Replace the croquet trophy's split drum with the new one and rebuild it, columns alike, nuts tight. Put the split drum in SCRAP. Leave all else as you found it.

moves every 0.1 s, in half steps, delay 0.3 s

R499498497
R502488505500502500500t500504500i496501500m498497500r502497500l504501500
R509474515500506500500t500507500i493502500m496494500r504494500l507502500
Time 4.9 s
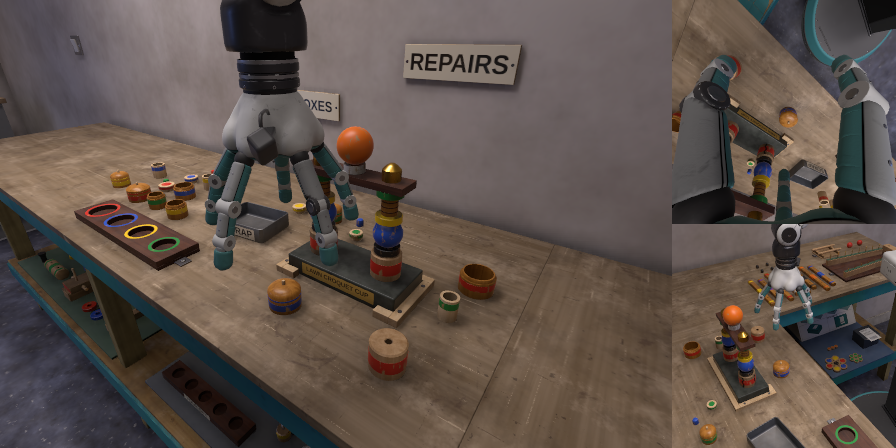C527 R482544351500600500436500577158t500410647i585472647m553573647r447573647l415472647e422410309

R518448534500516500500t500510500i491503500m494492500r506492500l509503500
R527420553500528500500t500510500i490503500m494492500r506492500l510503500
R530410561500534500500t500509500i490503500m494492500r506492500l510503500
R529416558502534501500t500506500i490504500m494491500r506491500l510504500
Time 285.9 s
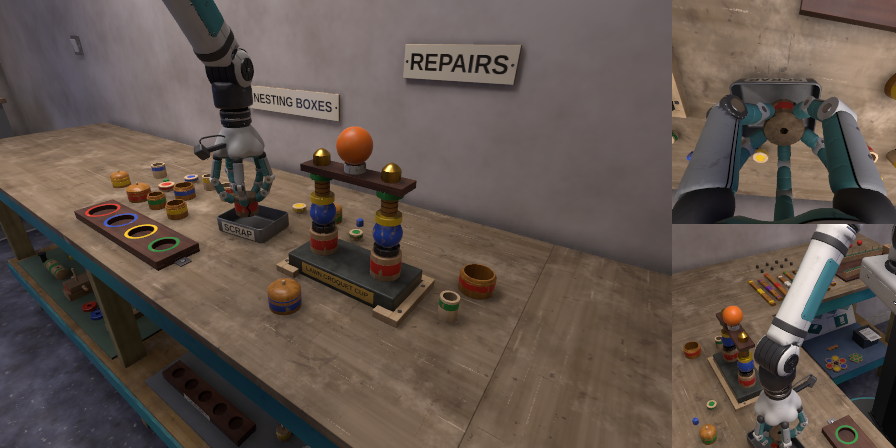C527 R450572439500600500489500599043t500468646i529490646m517524646r484523646l472491646e426436371

R500508496
hold
hold
hold
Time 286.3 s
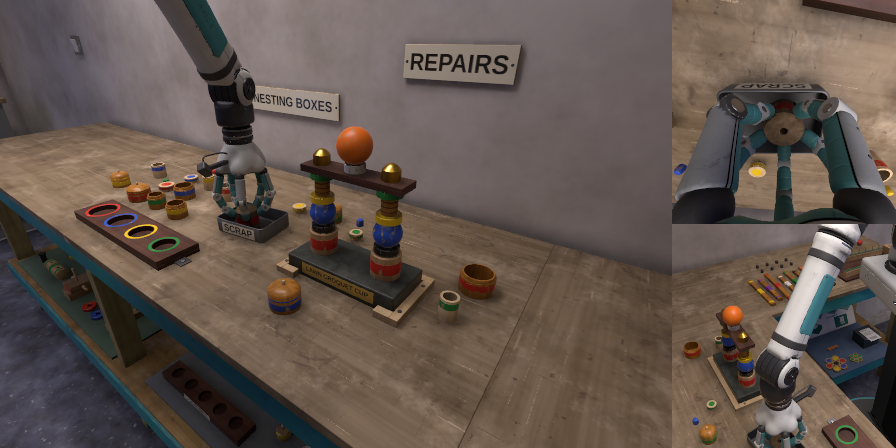C527 R450579439500600500489500599043t500469646i529490646m517524646r484523646l472491646e427441374

Rt500505498i493503497m496494497r504494497l506502497
R499498497500498500500t500500501i499500500m500499500r500499500l501500500
Rt500499500i501500500m500501500r500501500l499500500
R501500498500502500500r500501500
R501500498t500499500i501500500m501501500r500501500l499500500
Rt500499500r499501500
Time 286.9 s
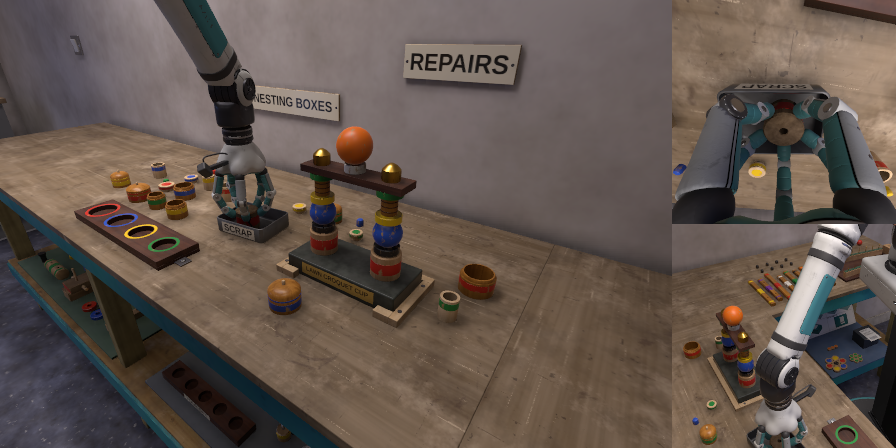C527 R450579439500600500488500599045t500467647i530490647m517525647r483523647l471491646e427441374

Rt500495500i505498500m503504500r497504500l495498500
R499494497t500495500m504505500r495506500l495498500
R499480497i504499500l495498500
R498462495t500499500
R493442480
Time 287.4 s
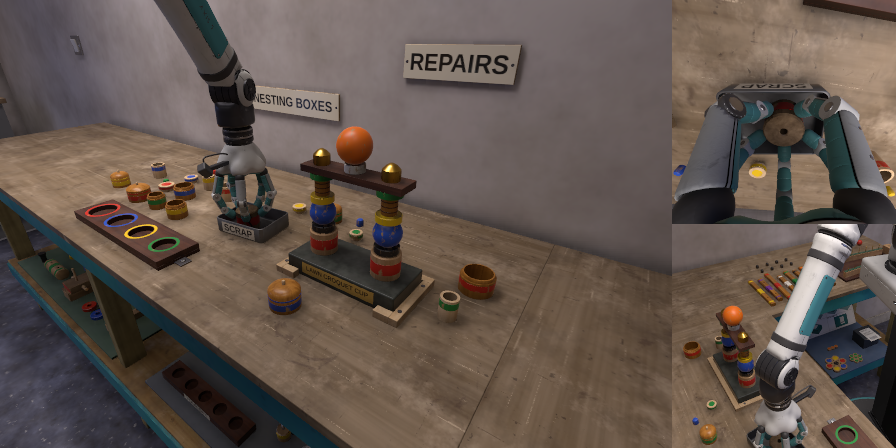C527 R450580439500600499489501599049t500465647i532489647m519526647r482525647l469490646e427442374

R487424464
R480410446
R474400434
R472398429
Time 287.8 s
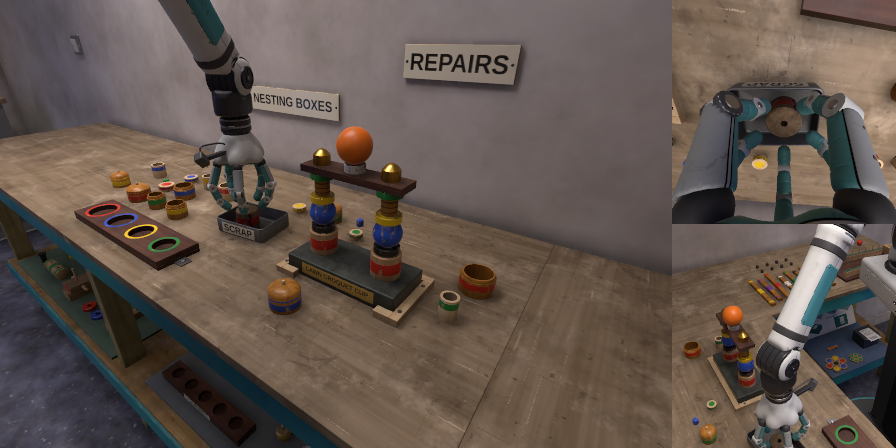C527 R449572438500600500489500599060t500462647i536488647m522531647r478531647l464489646e426436371

R471398426
R469400426
R469406426
R473420432
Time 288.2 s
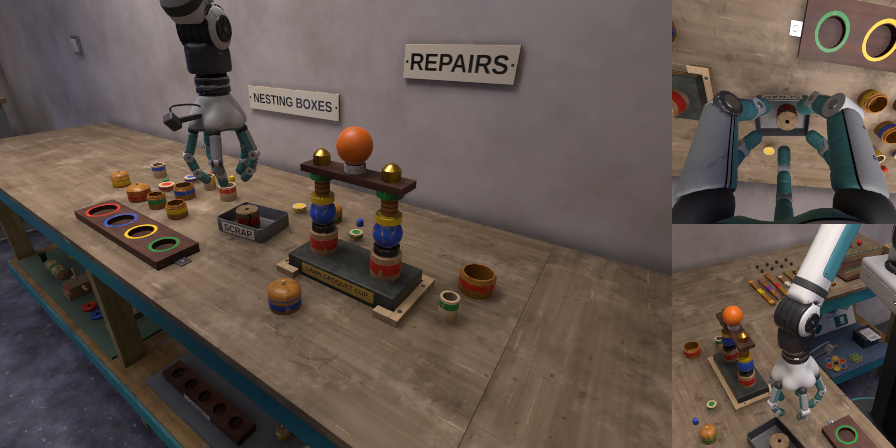C527 R444552425500600500489500599060t500462647i536488647m522531647r478531647l464489646e420419355

R478438440
R483462454
R486486466
R492504479
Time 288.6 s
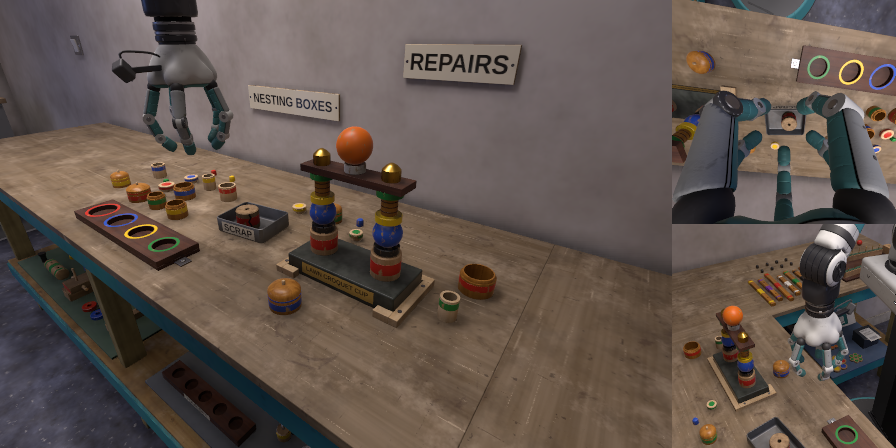C527 R438532410500600500489500599060t500462647i536488647m522531647r478531647l464489646e412406334

R498510490
R502508496
R501504498
hold
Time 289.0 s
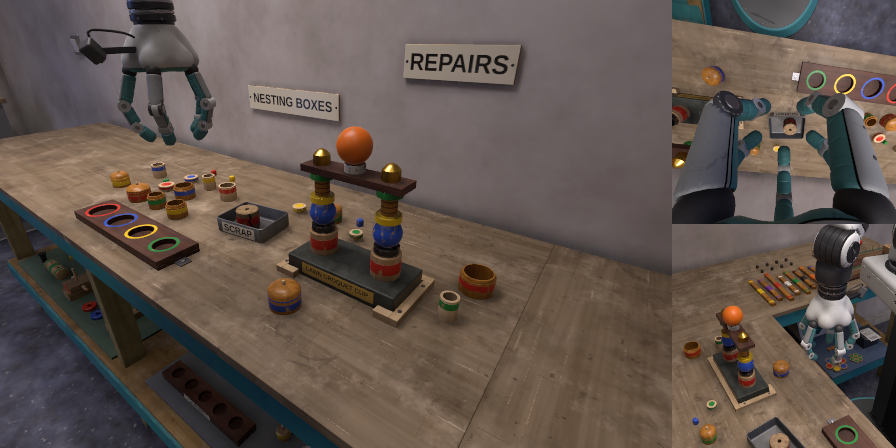C527 R435528402500600500489500599060t500462647i536488647m522531647r478531647l464489646e410403326

hold
hold
hold
hold
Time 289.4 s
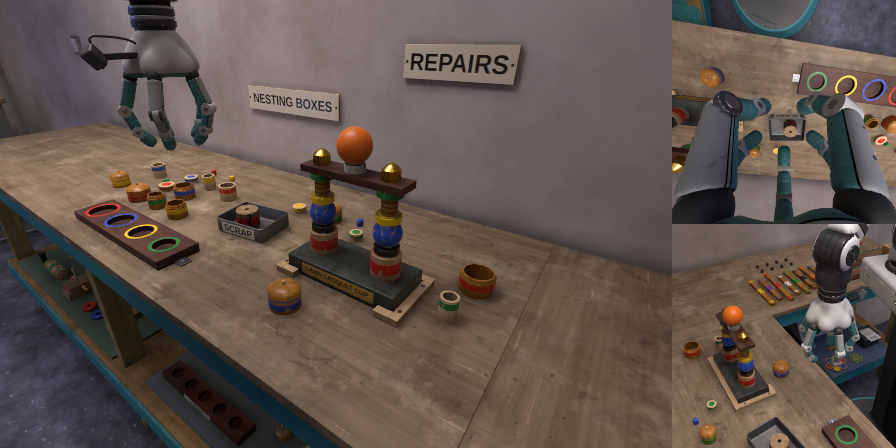C527 R435529402500600499489501599060t500462647i536488647m522531647r478531647l464489646e410403327

hold
hold
hold
hold
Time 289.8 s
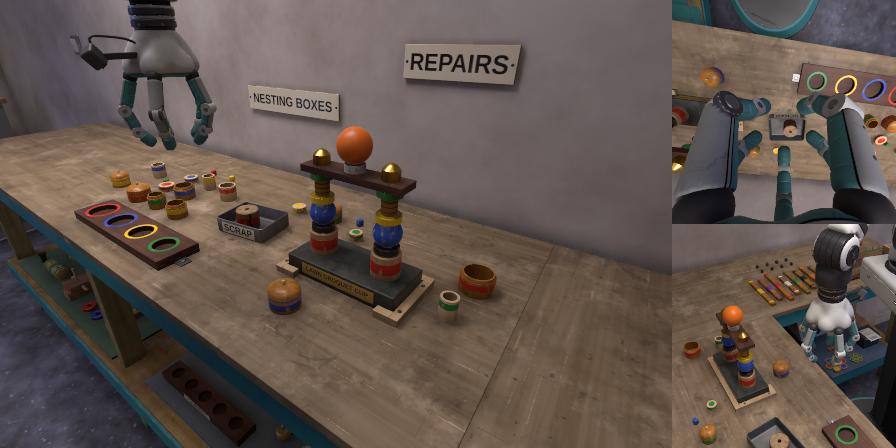C527 R435529402500600499489501599060t500462647i536488647m522531647r478531647l464489646e410403327

hold
hold
hold
hold
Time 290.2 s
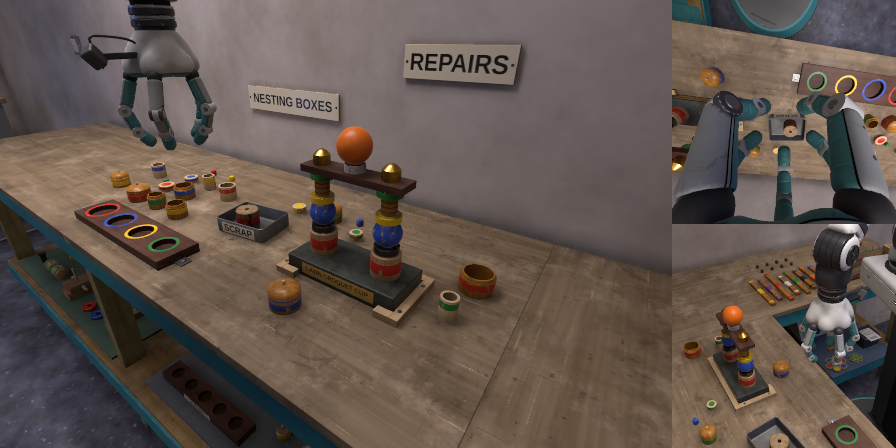C527 R435529402500600499489501599060t500462647i536488647m522531647r478531647l464489646e410403327

done
